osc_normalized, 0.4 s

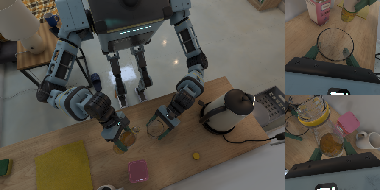R 629 -186 132, 57 28 -77, 74 -59 32, 60. L 609 -49 45, 30 -76 -58, -93 -36 -1, 75. Camera 761 -181 792, -42 17 -89, 34 94 2

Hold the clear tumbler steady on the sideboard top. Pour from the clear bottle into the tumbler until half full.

[0.025, 0.111, -0.064, -0.358, -0.011, 0.143, 0.09, 0.000, 0.000, 0.000, 0.000, 0.000, 0.000, -0.19]
